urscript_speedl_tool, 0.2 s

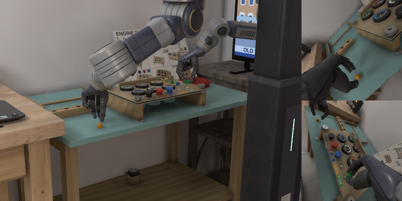R 152 382 1656, 0 100 0, -97 0 23, 10, tips 15 34 125, 24 59 126, 6 59 125, -10 43 56, -22 42 51. L -174 456 1399, 0 100 0, 45 0 -89, 30, tips 15 -24 125, 23 -70 126, 6 -69 125, -10 -40 66, -21 -39 59. Base. Camera 500, 0 27 96, 100 -1 0

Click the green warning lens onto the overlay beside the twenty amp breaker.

speedl(in_tool([0.004, 0.000, 0.016, 0.00, 0.05, 0.00]), a=5) # right
rq_move(255) # right
set_thumb([0.000, 0.000, 0.000]) # right
set_index([0.000, 0.000, 0.000]) # right
set_middle([0.000, 0.000, 0.000]) # right
set_ring([0.000, 0.000, 0.000]) # right
set_little([0.000, 0.000, 0.000]) # right
speedl(in_tool([0.000, 0.000, 0.000, 0.00, 0.00, 0.00]), a=5) # left
rq_move(174) # left
set_thumb([0.000, 0.000, 0.000]) # left
set_index([0.000, 0.000, 0.000]) # left
set_middle([0.000, 0.000, 0.000]) # left
set_ring([0.000, 0.000, 0.000]) # left
set_little([0.000, 0.000, 0.000]) # left
set_base([0.000, 0.000, 0.00])
